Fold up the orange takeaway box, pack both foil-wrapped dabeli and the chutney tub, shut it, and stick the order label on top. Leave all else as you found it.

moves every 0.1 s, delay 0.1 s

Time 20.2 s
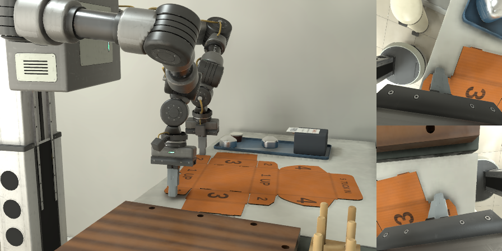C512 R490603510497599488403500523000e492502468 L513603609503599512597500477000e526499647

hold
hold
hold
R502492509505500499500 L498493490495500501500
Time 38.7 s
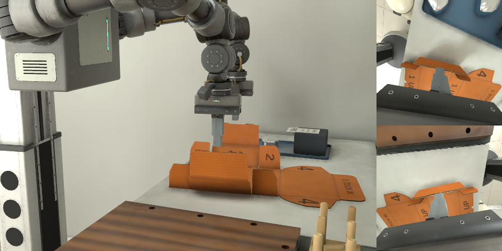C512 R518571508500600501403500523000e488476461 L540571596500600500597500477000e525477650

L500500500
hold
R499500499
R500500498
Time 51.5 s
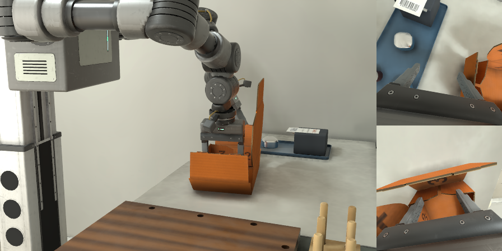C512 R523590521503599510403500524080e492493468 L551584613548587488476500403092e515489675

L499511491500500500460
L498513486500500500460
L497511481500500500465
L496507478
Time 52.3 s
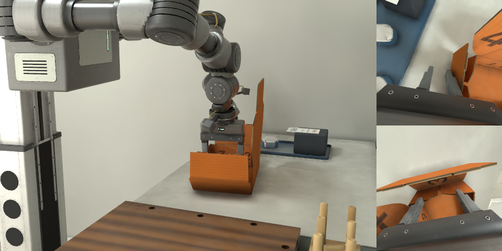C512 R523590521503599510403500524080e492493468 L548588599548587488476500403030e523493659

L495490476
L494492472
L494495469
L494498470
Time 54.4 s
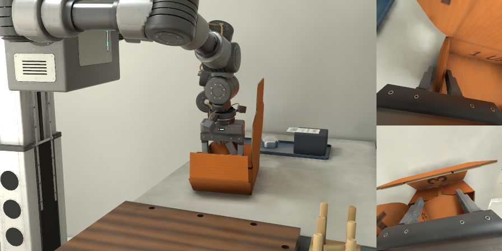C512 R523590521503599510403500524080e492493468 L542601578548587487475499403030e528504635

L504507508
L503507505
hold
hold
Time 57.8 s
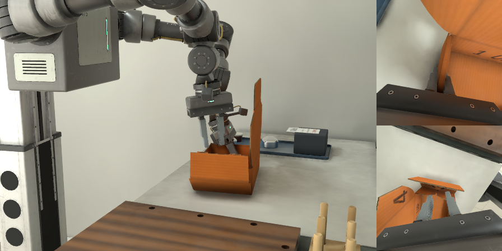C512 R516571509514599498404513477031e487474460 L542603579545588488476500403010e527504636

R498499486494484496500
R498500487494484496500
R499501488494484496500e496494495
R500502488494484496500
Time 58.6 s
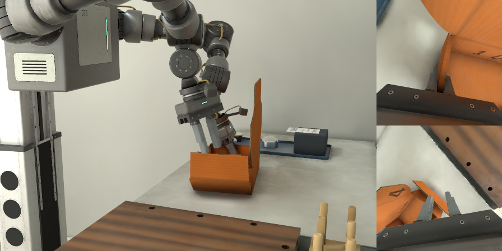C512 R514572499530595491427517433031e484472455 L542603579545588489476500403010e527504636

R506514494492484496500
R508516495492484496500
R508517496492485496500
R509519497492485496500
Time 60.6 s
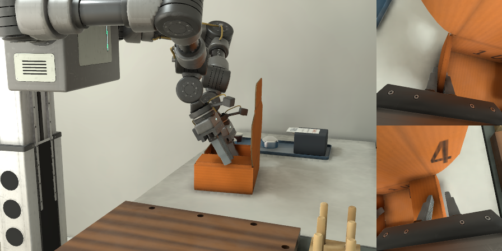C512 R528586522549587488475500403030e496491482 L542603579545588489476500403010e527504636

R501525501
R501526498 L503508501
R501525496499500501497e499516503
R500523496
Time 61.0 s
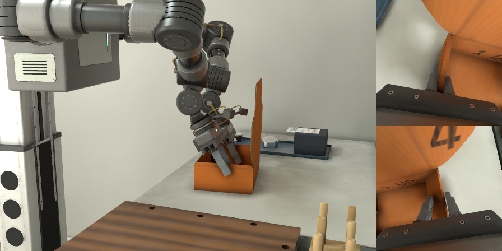C512 R528596523548587488475500403031e496498483 L542603579545588489476500403009e527504636

R500515497500500500500 L503508501
hold
hold
hold
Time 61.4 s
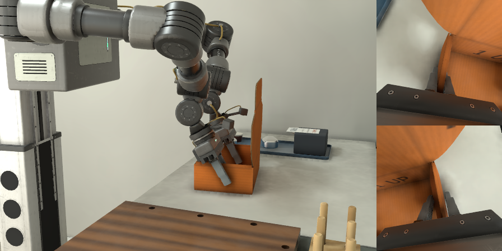C512 R528600523549586488475501403029e496501482 L542603579545588488476500403009e527504636

hold
hold
R501506495499500501471
R500508494
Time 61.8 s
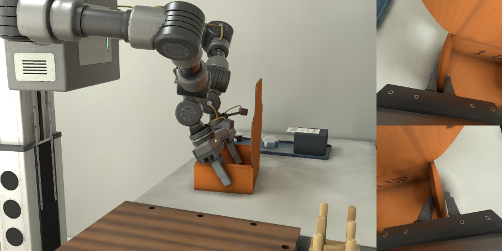C512 R528600523549586489476501403029e496501482 L542603579545588488476500403009e527504636

R500508492
R500508493
hold
R501507496 L503508501
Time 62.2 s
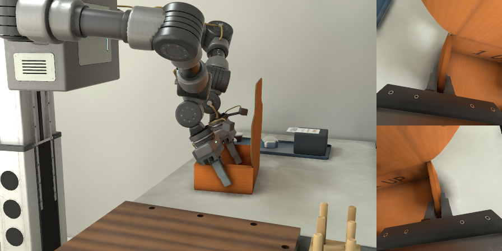C512 R528601522548587488476501403009e496501481 L542603579545588488476499403009e527504636

hold
hold
hold
R501509496500500500506 L503506501500501496540
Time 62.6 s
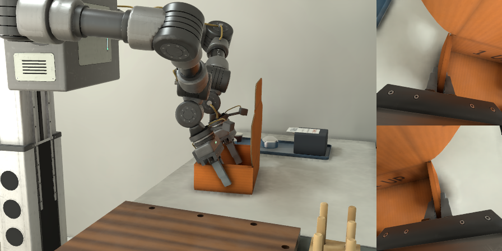C512 R528601522548587488476500403009e496501482 L542603579545588488476500403009e527504636

R501512496 L503503501500501496540
R501514496 L503502501499501496540
R501515496 L503500501499501496540
R501516496 L502500502500501497540
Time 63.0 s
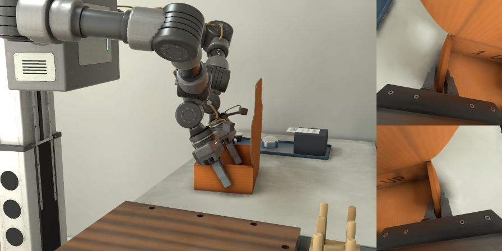C512 R528602522548587488476500403009e496502481 L543602579546588488476500403028e527504636

R501517496 L502497501500500498533
R501518496 L500485501
R502517496499500498506 L498469501
L496457503e503464501
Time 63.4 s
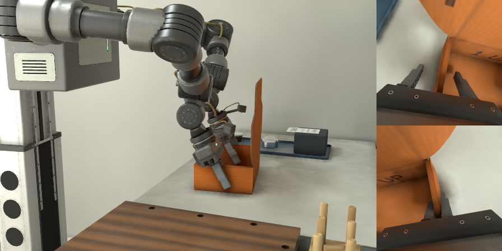C512 R527603522545588489476500403010e495503481 L542597580548587488476500403075e528499637

L496454508500498501500e500459504
R503510496 L500465521499493505500e497467520
R503506496 L504479535499488509500e493477535
L506491543499485511500e490486542
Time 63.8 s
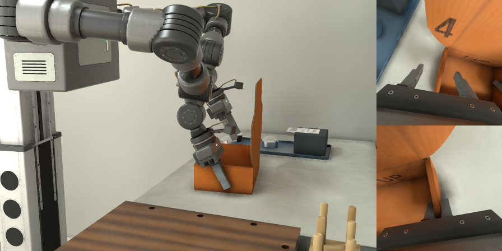C512 R527603522545589489476500403010e495503481 L540581585547588489480498402075e527487641

R503505496 L506495543499484511500e489491540
L505498542499485511500e487494539
R503505496499501496500 L504499542498485511500e485496539
L502501543498484511500
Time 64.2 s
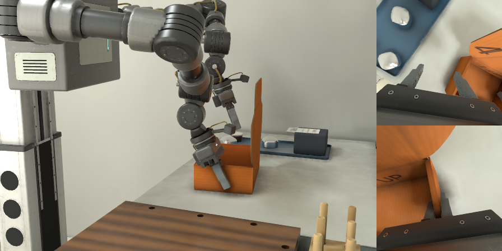C512 R527603522545589489476500403010e495503481 L542578604533594497503495400075e523482659

L500502543499485511500
L497504542499485511500
L495504543499485510500
L494505543499485510500
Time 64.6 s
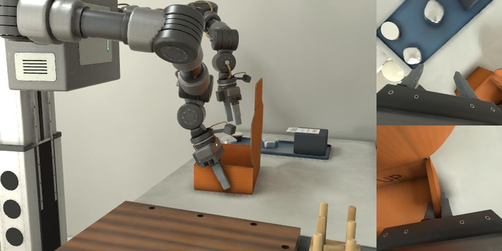C512 R527603521545589489475500403010e495503481 L542578622518598500527495404075e515482674

L494507541499485510500
L495512534499487509500e488503516
L496516525499491507500e493505509
L499511513500495504500e497505504
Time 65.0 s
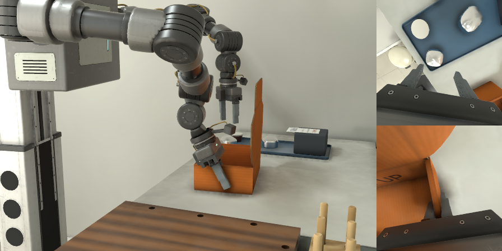C512 R527603521545589488475500403010e495503481 L539583641502600500549499413075e507485686

Le499504502
hold
hold
hold
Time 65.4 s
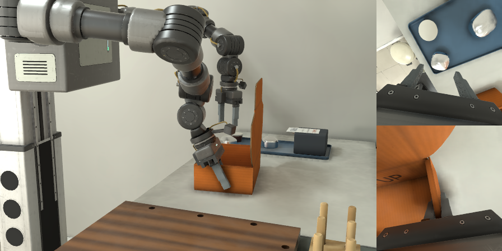C512 R527603521545589489475500403010e496503481 L539584644500600500552500415075e507486687

hold
L502501498
hold
L502501498
hold
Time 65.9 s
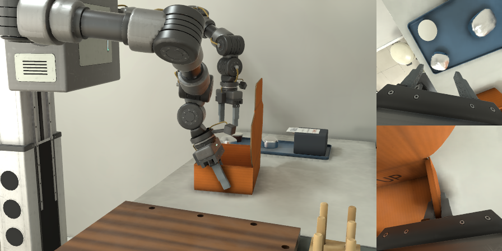C512 R527603521545589489475500403010e495503481 L539584643500600500552500414075e508486686

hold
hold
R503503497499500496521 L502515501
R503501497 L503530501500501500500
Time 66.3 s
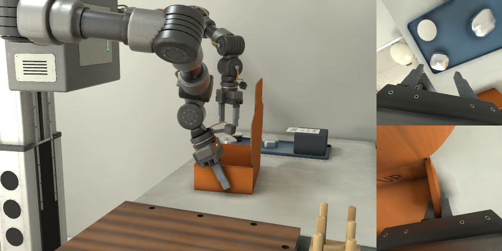C512 R527603521545588489475500403013e495503481 L539587643500600500552500414075e508487685

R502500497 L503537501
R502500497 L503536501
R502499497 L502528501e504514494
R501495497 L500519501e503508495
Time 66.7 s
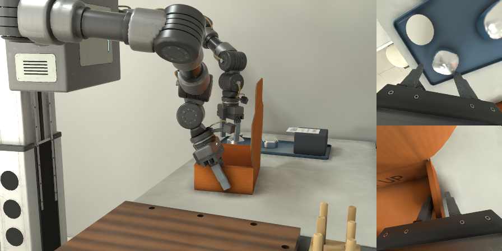C512 R528602521547588488475500403031e496502481 L540600644499600500551500414075e510494683

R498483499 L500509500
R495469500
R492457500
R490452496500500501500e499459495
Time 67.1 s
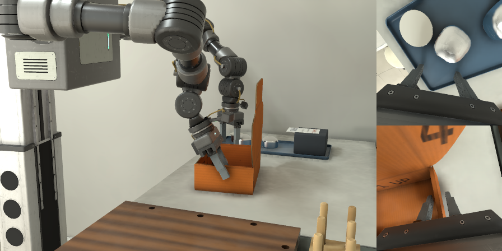C512 R526590521548587488475500403031e496493480 L540604644499600500551500414075e511496682

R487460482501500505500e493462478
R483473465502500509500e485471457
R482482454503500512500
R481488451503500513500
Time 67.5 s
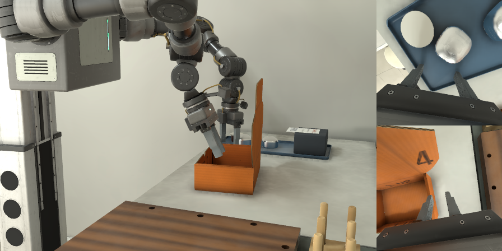C512 R519577508538592490475500403031e490479464 L540604644500600500551500414075e511497682

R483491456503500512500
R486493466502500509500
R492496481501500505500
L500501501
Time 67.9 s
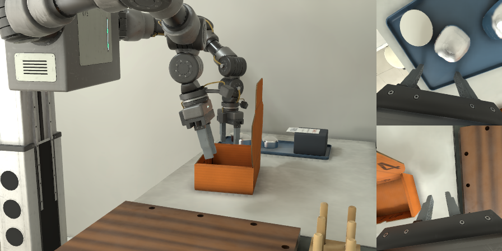C512 R513574494526596493475500403031e482477449 L540604644500600500551500414075e511497682

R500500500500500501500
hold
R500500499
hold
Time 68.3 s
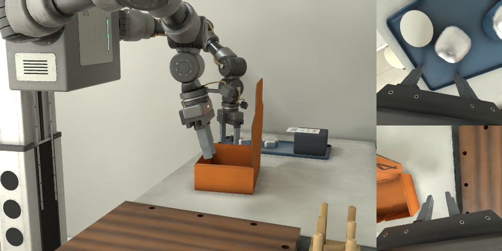C512 R513574493525597494475500403031e480477447 L540604644500600500551500414075e511497682

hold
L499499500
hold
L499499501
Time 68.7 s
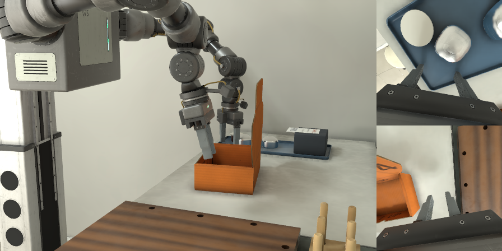C512 R513574493525597494475500403031e480477447 L540604644500600500551500414075e511497682

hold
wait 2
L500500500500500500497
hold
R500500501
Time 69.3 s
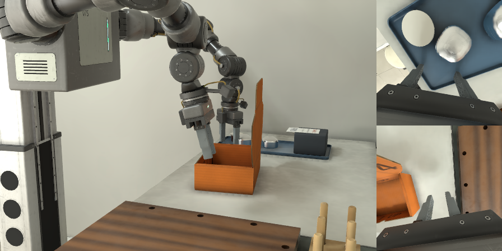C512 R513574493525597494475500403031e480477447 L540604644500600500551500414072e510497683

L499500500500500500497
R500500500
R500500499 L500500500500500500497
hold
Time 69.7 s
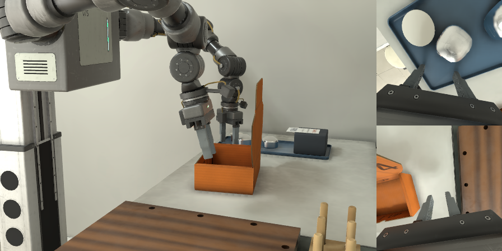C512 R513574494525597494475500403031e480477447 L540604644500600500551500414069e510497683

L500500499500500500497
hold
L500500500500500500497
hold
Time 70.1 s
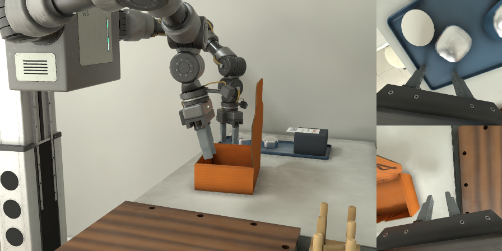C512 R513574493525597494475500403031e480477447 L540604644499600500551500414060e510497682

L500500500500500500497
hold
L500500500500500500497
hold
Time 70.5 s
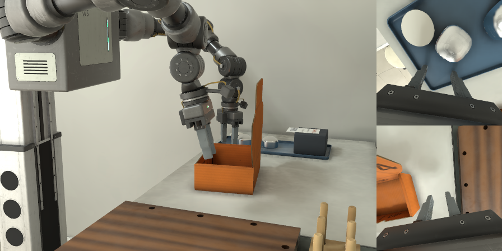C512 R513574493525597494475500403031e480477447 L540604644499600500551500414054e510497682

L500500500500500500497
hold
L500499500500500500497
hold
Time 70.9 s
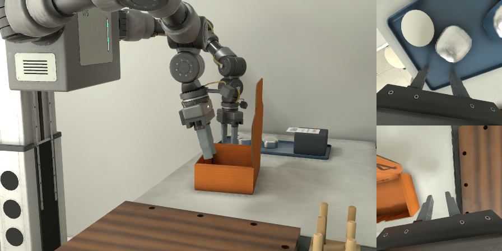C512 R513574493525597494475500403031e480477447 L540604644499600500551500414048e511497682

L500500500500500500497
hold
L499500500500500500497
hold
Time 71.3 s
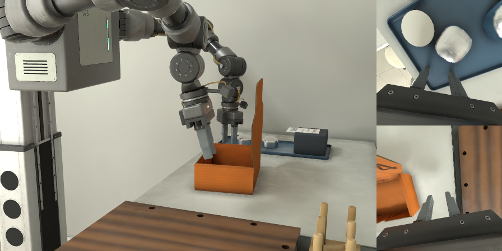C512 R513574493525597494475500403031e480477447 L540604644499600500551500414042e510497682

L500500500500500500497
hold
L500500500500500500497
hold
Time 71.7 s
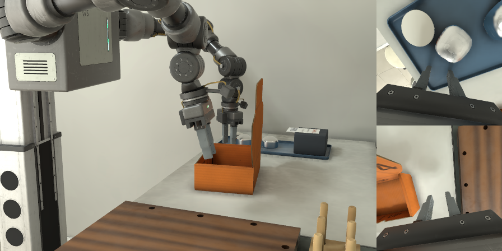C512 R513574493525597494475500403031e480477447 L540604644499600500551500414039e510497682

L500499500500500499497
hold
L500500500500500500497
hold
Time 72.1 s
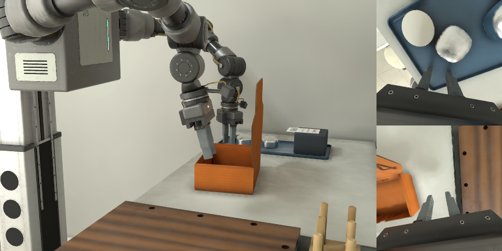C512 R513574493525597494475500403031e480477447 L540604644500600500551500414030e510497683

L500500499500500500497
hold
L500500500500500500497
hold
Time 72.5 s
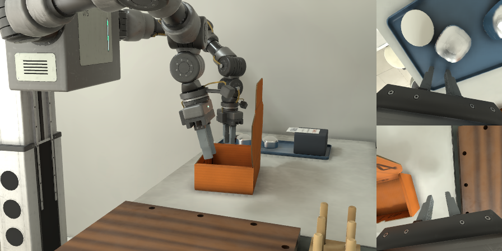C512 R513574493525597494475500403031e480477447 L540604644500600500551500414024e510497683

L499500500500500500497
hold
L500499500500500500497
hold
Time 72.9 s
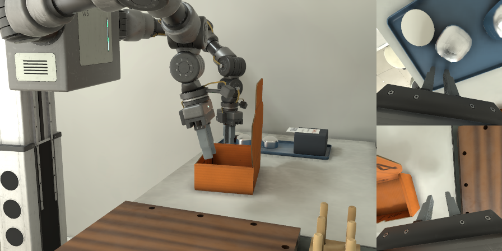C512 R513574493525597494475500403031e480477447 L540604644500600500551500414021e510497683

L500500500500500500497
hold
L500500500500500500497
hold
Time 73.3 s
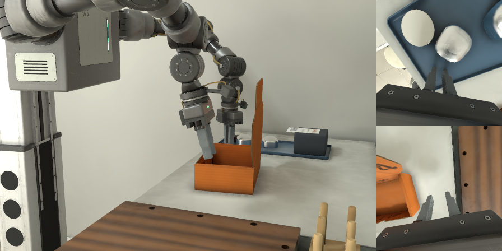C512 R513574493525597494475500403031e480477447 L540604644500600500551500414012e510497683

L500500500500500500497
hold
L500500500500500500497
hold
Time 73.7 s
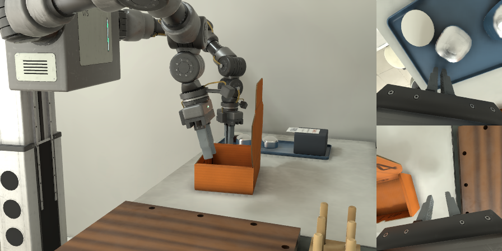C512 R513574493525597494475500403031e480477447 L540604644500600500551500414002e510497683

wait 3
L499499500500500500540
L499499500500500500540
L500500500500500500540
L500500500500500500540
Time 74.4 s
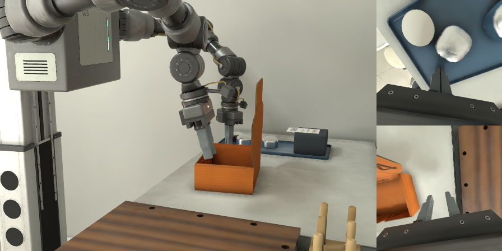C512 R513574493525597494475500403031e480477447 L540604644500600500551500414014e510497683

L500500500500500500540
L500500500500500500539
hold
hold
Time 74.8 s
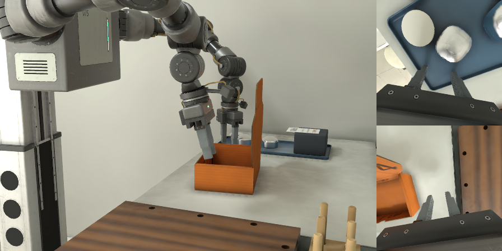C512 R513574493525597494475500403031e480477447 L540604644500600500551500414072e510497683

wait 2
L500499500
L500498500
L500493500
L500485500e497497505
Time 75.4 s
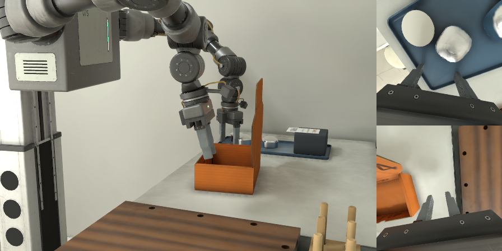C512 R513574493525597494475500403031e480477447 L540603644500600500551500414075e510497683

L500476499e495492507
L499468500
L500465500
L499471500
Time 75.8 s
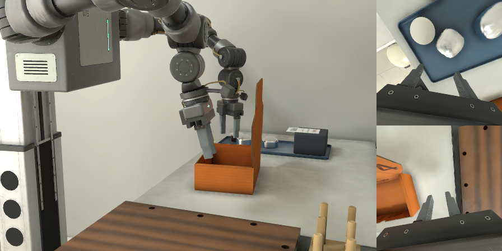C512 R513573493525597494475500403031e480476447 L540593644500600500551500414075e508493686

L500480500
L500491500
hold
hold
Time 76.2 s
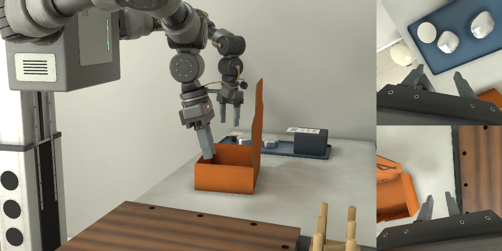C512 R513574493525597494475500403031e480477447 L540584644500600500551500414075e507488687

L506500502500492500500
L511500504500484500500
L512501505500482500500
L512501505500481500500
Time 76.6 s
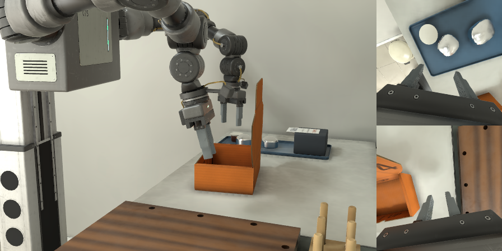C512 R513574493525597494475500403031e480477447 L543584645500600500564500423075e507489687

L512501505500481500500
L512501505501482500500
L512501505501482500500
L512500505500481500500
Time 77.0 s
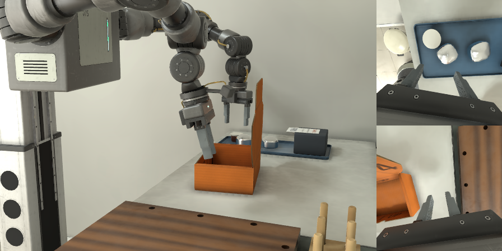C512 R513574493525597494475500403031e480477447 L548585647500600500583500444075e509490685

L512500505500481500500
L512502505500482500500e504501495
L511511505500483499500e504504495
L510520504500486499500
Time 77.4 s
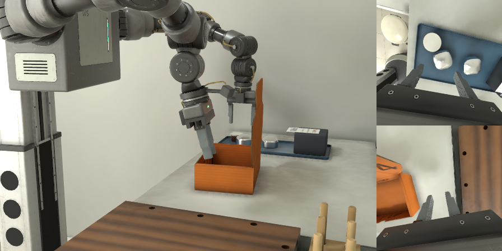C512 R513574493525597494475500403031e480477447 L554586650500600500595500469075e510491683

L506531503500491500500
L502537501
L500532500
L499521501
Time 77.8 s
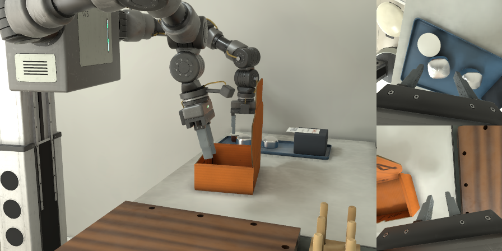C512 R513574493525597494475500403031e480477447 L556600650499600500598501480075e512500679

L499510501
hold
L500500499
hold
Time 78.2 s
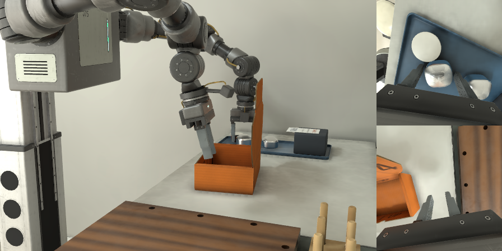C512 R513574493525597494475500403031e480477447 L556604651500600500598500480075e513501679

L500500500500500500497
L500499500
hold
L500500500500500500497
L500500500
